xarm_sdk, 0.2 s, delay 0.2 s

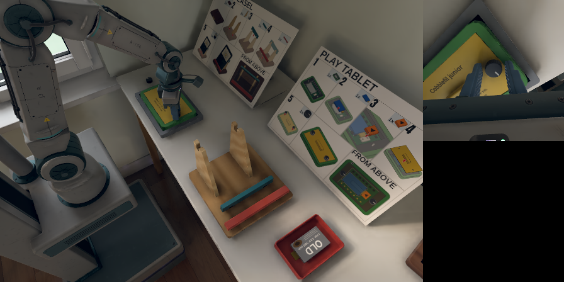R 430 17 805, 0 -1 -100, -62 -78 1, 34. Camera 173 -568 1473, 34 49 -80, 81 -58 -2
arm.set_servo_cartesian([429.8, 17.2, 805.2, 179.7, -0.1, -38.4])
arm.set_gripper_position(262)

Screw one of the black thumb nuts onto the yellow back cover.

arm.set_servo_cartesian([429.6, 16.8, 805.0, 179.6, 0.0, -37.3])
arm.set_gripper_position(0)
